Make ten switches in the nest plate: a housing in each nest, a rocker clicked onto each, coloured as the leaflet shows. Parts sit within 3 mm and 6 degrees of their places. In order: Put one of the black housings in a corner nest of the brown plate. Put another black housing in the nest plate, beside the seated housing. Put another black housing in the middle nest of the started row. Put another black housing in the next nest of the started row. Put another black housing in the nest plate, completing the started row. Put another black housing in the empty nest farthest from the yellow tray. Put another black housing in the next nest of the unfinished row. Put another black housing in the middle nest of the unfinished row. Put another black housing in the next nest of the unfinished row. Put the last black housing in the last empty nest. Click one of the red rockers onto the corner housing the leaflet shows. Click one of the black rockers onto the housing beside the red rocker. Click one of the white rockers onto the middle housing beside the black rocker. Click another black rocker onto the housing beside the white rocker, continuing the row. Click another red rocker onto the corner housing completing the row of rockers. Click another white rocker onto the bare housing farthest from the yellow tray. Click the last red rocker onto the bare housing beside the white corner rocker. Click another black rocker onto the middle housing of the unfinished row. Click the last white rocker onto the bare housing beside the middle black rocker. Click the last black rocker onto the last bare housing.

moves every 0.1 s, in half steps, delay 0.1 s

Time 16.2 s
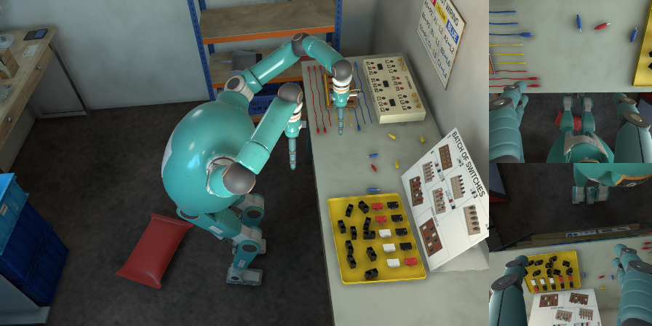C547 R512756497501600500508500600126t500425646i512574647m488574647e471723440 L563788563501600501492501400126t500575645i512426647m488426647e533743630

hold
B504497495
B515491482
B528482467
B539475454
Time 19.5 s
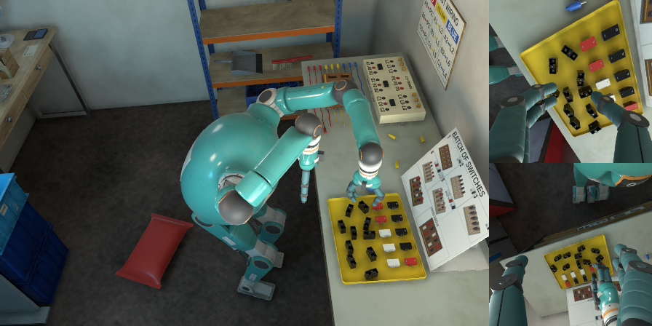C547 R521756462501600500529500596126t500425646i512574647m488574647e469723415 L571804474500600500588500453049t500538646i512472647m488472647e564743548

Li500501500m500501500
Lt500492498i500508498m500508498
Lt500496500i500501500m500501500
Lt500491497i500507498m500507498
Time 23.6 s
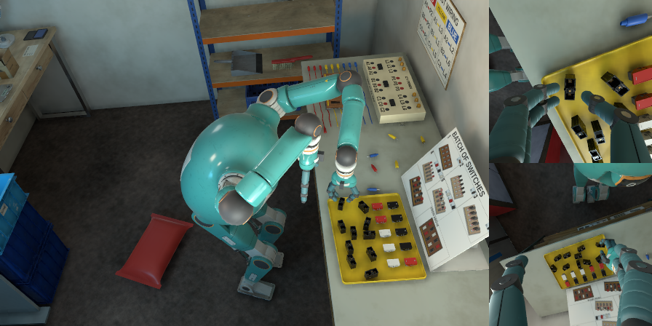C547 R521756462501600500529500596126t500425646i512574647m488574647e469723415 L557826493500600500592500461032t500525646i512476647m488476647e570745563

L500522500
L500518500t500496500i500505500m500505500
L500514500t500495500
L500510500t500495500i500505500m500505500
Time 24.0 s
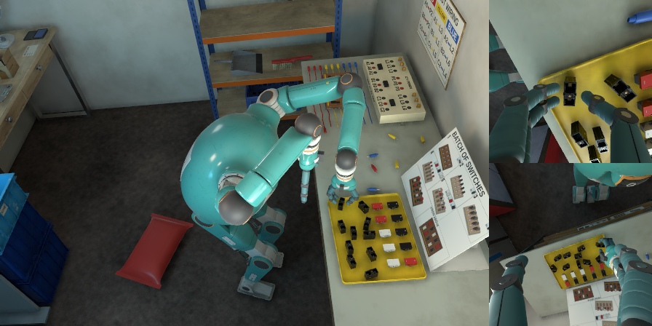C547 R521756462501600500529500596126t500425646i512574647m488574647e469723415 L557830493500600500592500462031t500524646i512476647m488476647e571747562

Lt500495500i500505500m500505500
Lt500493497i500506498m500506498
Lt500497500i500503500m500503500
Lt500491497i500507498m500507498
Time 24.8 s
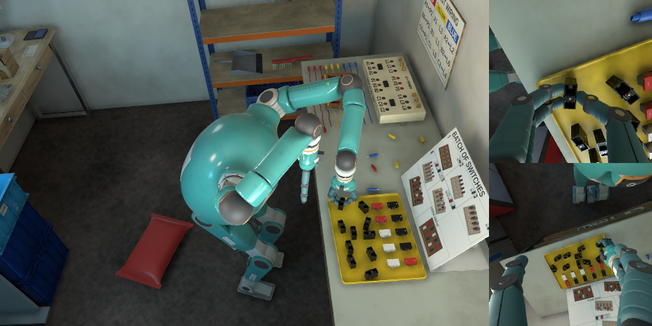C547 R521756462501600500529500596126t500425646i512574647m488574647e469723415 L557831493500600500592500462014t500515645i512484646m488484646e571748562

L500462500t500491497m500508498
L500456500t500492497i500508498
L500458500i500507498m500507498
L500468500t500493497i500506498m500506498
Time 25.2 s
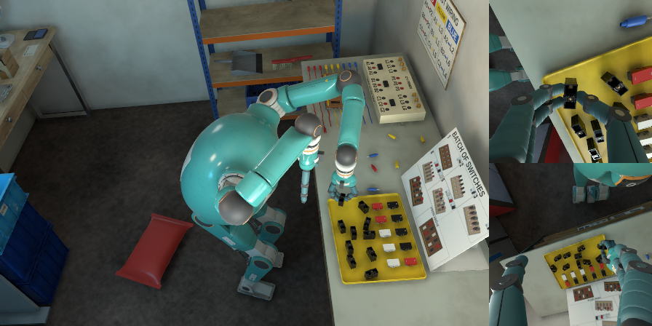C547 R521756462501600500529500596126t500425646i512574647m488574647e469723415 L557824493500600500592500462014t500516645i512484646m488484646e570744563

L500480500t500494498i500505498m500505498
L500490500501500502500t500495499i500504499m500504499
Lt500496499
Li500503499m500503499
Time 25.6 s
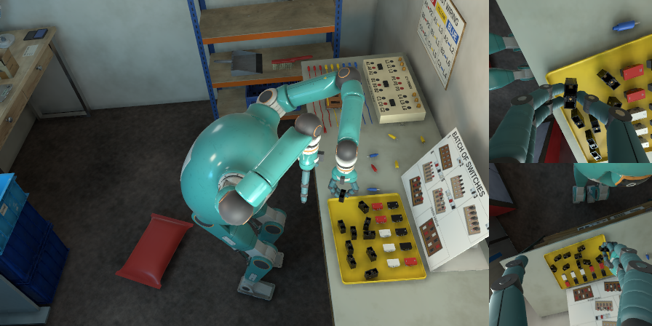C547 R521756462501600500529500596126t500425646i512574647m488574647e469723415 L557818493500600500592500462015t500516645i512484646m488484647e569742564

Lt500497499
Lt500498499i500502499m500502499
L502500508500498500500i500501499m500501499
L504500521500494500500t500499500i500501500
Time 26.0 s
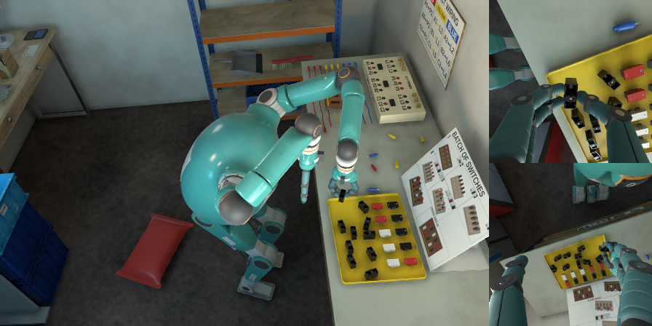C547 R521756462501600500529500596126t500425646i512574647m488574647e469723415 L557818493500600500592501462016t500517645i512484646m488484647e569742564

L510500551500486500500t500497499i500502499m500502499
L517500581500478500500t500494498i500505499m500505499e503484580
L523500610500470500500t500493497
L524498625500466500500
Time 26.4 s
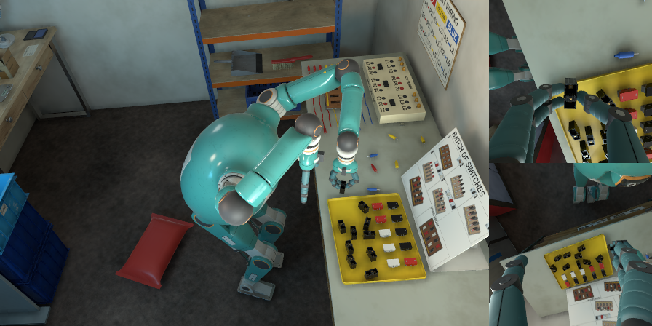C547 R521756462501600500529500596126t500425646i512574647m488574647e469723415 L559818506500600500596500474016t500517645i512484646m488484646e570741574

L525500631500466500500t500494498
L526500630500464500500t500495499
L525500629503464501500t500496499e459510631
L526500630503464501500i500504499m500504499e446514627
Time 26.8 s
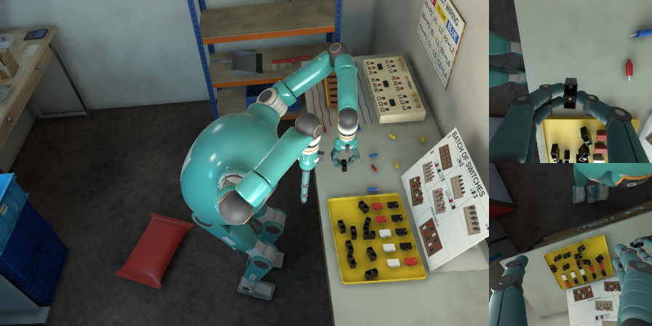C547 R521757462501600500529500596126t500425646i512574647m488574647e469723415 L565819534500600499600500500015t500516645i512484647m488484647e566741603

L526500630500466500500t500497499i500503499m500503499e435524623
L526500630500466500500t500498499i500502499m500502499
L525500631503464501500
L525500631503464501500t500498499i500501499m500501499
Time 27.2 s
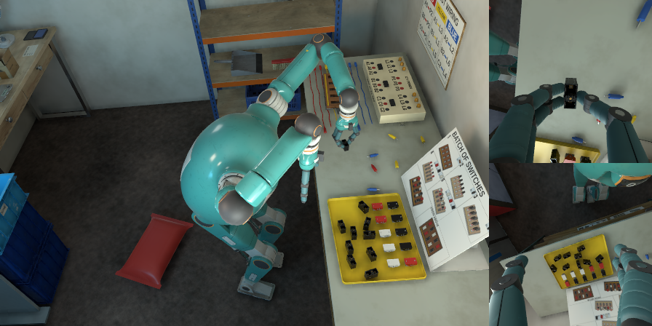C547 R521756462501600500529500596126t500425646i512574647m488574647e469723415 L570819562500600498597500526016t500517645i512484647m488484647e552746631

L526498630500466500500t500497499
L526500630500466500500t500495498i500503499m500503499
L526500630503464501500t500493497i500506498m500506498
L526500630503464501500t500491497i500508498m500508498
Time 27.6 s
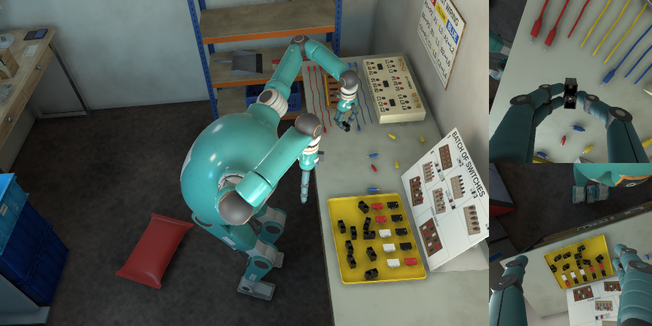C547 R521756462501600500529500596126t500425646i512574647m488574647e469723415 L575819590500600498587501550016t500517645i512484646m488484646e533756649

L526500630503464501500t500491497e435532531
L526500630502464499500t500491497e445534524
L526498630502466499500
L526498630500466500500t500493498i500506498m500506498
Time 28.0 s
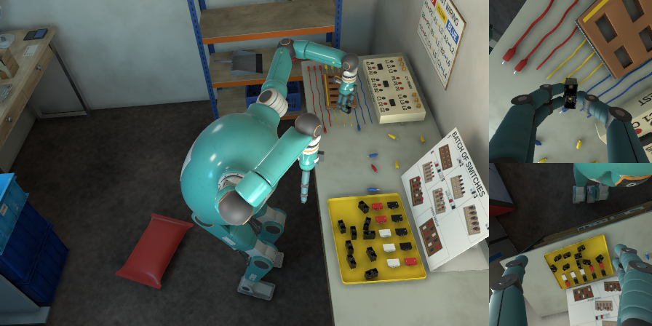C547 R521756462501600500529500596126t500425646i512574647m488574647e469723415 L581819618500600498570502571015t500516645i512484647m488484647e518764657

L526500630501464502500t500495498i500504498m500505498e480508506
L528500629502464499500t500496499i500504499m500504499e490506503
L528500629502464499500t500496499i500503499m500503499e502500499
L526500630503464501500t500497499m500502499e513492495
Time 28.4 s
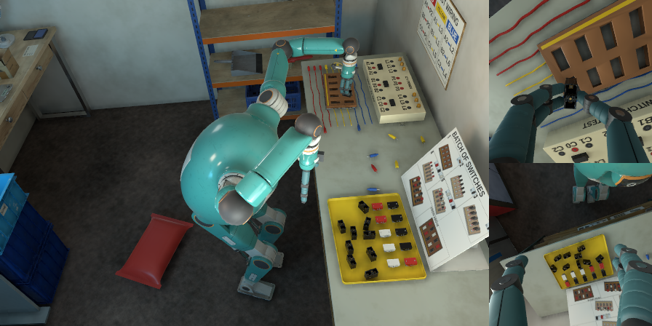C547 R521756462501600500529500596126t500425646i512574647m488574647e469723415 L586819646500600497549503587015t500517645i512484646m488484647e513766658

L528498629503466501500i500502499e529490492
L529498627502466499500t500497499
L527498619502468499500
L524500609502470499500t500496499i500503499m500503499
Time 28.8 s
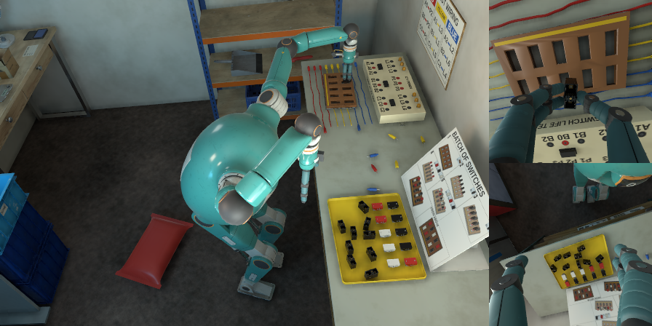C547 R521756462501600500529500596126t500425646i512574647m488574647e469723415 L592819677499600496522504597016t500517645i512484646m488484646e522762656

L521502590502476499500t500495498i500504499m500504499
L519506569504482500500
L515514542504488500500
L509526518
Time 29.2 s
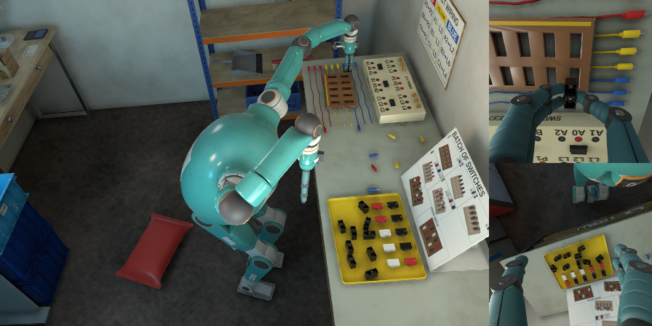C547 R521756462501600500529500596126t500425646i512574647m488574647e469723415 L595820691499600497509503600015t500516645i512484646m488484646e533760650

L503526505
L503518501
L502508499
L502504499
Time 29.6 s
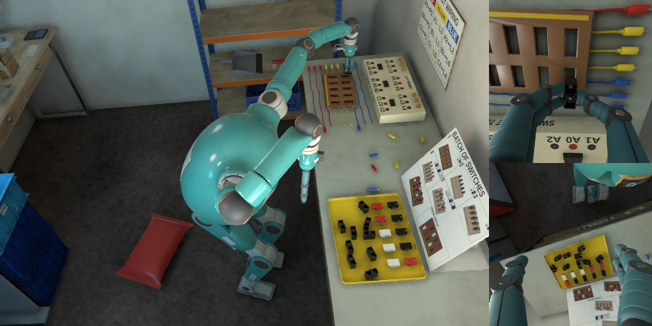C547 R521756462501600500529500596126t500425646i512574647m488574647e469723415 L595824693499600497508503600015t500516645i512484647m488484647e537761649

hold
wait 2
L497500499
L495502498502500499500
L488506499
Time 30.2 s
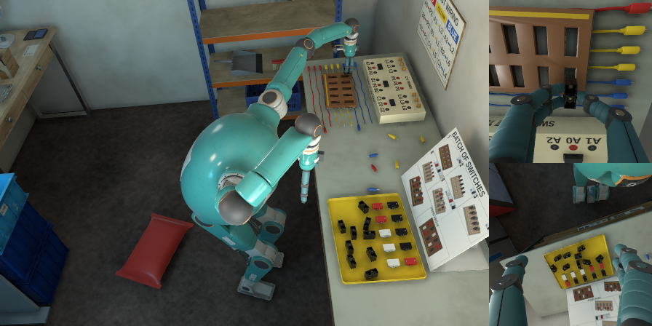C547 R521756462501600500529500596126t500425646i512574647m488574647e469723415 L595825692499600497508503600015t500516645i512484647m488484647e536761649

L484508499501498497500
L486506498
L493502499
L497500499
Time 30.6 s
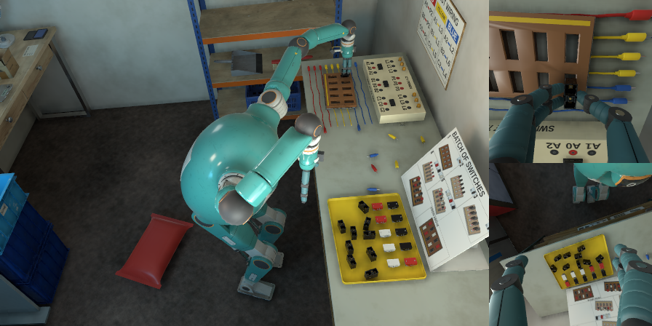C547 R521756462501600500529500596126t500425646i512574647m488574647e469723415 L592826692501600498507501600015t500516645i512484647m488484647e530761652

hold
hold
hold
hold
L500504500t500492497i500507498m500507498
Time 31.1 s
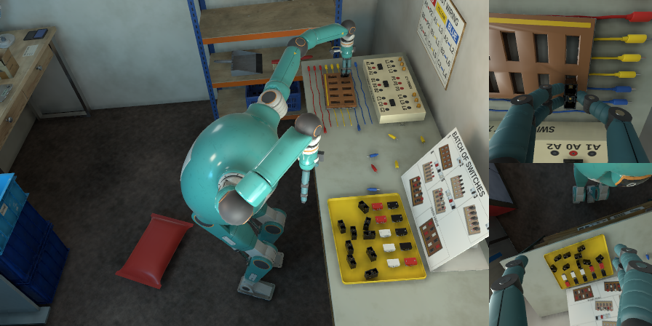C547 R521756462501600500529500596126t500425646i512574647m488574647e469723415 L592826692501600498507502600015t500516645i512484647m488484647e530761652

L500506500501500502500t500486495i500511496m500511496
L500506500t500484493i500513495m500513495
L500506500
L500510500t500486494i500512496m500512496
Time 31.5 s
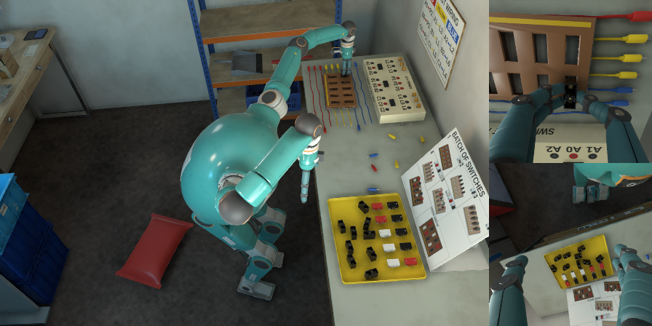C547 R521756462501600500529500596126t500425646i512574647m488574647e469723415 L592827692500600499507501600014t500515645i512485646m488485646e530761652

L500510500t500487495i500511496m500511496
L500512500
L500512500
L500512500t500488495i500510496
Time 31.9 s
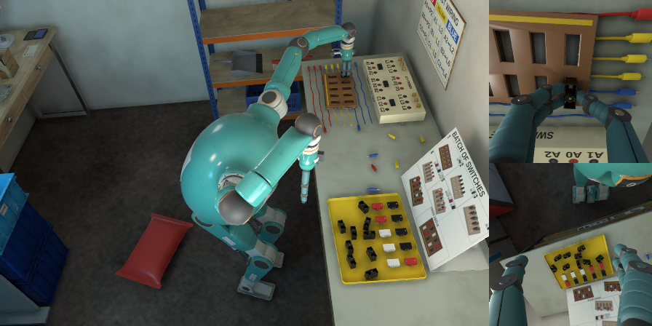C547 R521756462501600500529500596126t500425646i512574647m488574647e469723415 L592830692500600499507501600014t500515645i512484646m488485646e531761652

L500510500
L500506500m500510496
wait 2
L500502500t500494498i500505499m500505499
L500500500t500500501i500500501m500500501
Lt500502500i500498500m500498500
Lt500503500i500497500m500497500
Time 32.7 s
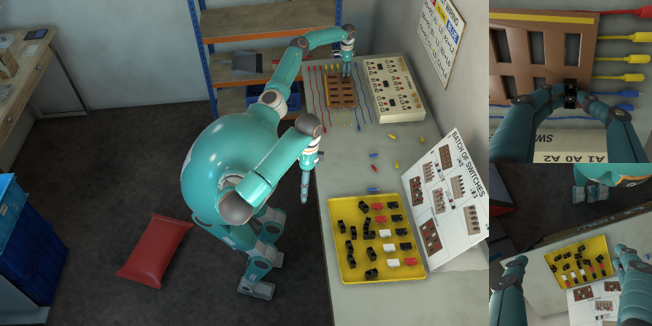C547 R521756462501600500529500596126t500425646i512574647m488574647e469723415 L592831692500600499507501600016t500517646i512484647m488484647e531761652

Lt500503499i500496499m500496499
Lt500506500i500494500m500494500
hold
hold
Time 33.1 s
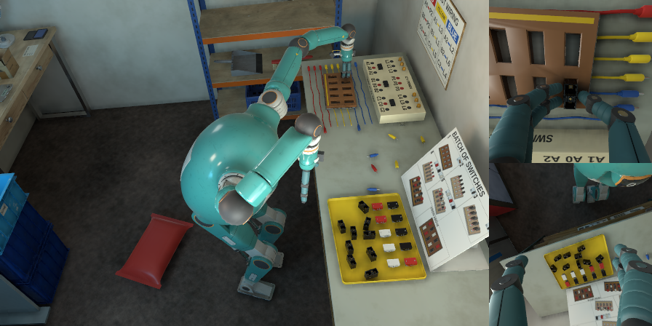C547 R521756462501600500529500596126t500425646i512574647m488574647e469723415 L592831692500600499507501600027t500522645i512478646m488478646e531761652

L500492500t500503500i500498500m500498500
L500482500
L500462496t500501500m500499500
L499448489498502501500
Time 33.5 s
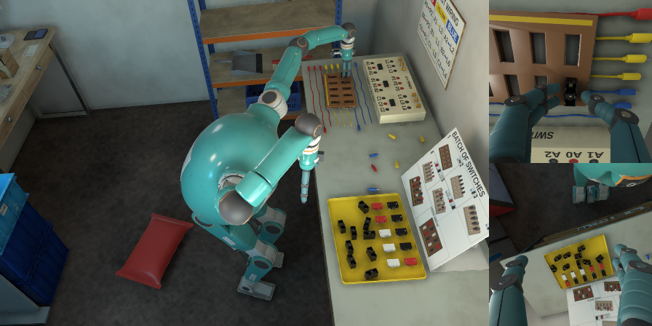C547 R521756462501600500529500596126t500425646i512574647m488574647e469723415 L592828692500600499507501600031t500525645i512477647m488477647e530761652

L496452466498506501500
L495464437500508500500
L494480409500512500500
L493492385500516500500
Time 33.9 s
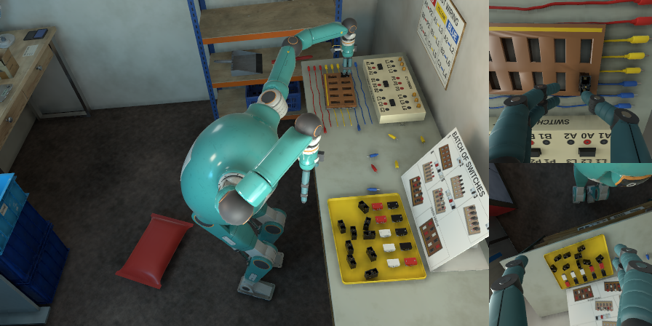C547 R521756462500600500529500596126t500425646i512574647m488574647e469723415 L591819683500600499511501599031t500525645i512477647m488476647e524761655

L492500374498518501500
L491502372498518501500
L490502370498518501500
L490502370498518501500
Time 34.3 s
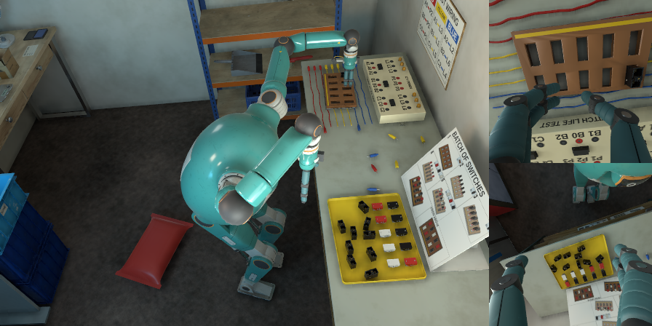C547 R521756462500600500529500596126t500425646i512574647m488574647e469723415 L589818656500600500524500597031t500525645i512476647m488476647e515761657

L492502369498518501500
L492502369496518502500e526498493
L492502369496518502500e536498491
L490500370498518501500e545496486
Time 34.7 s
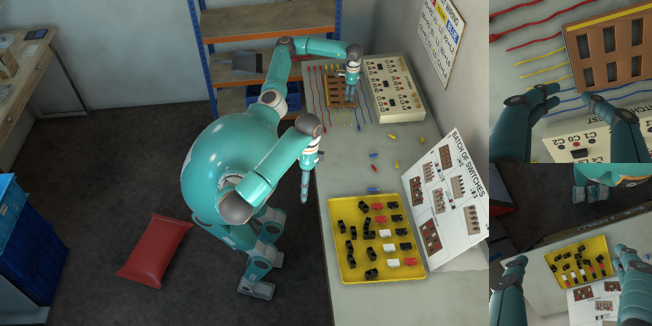C547 R521756462501600500529500596126t500425646i512574647m488574647e469723415 L587818625500600499538500592031t500525645i512476647m488476647e519760656

L491502372498518501500
L491500372498518501500
L491500372498518501500
L491500372500518500500
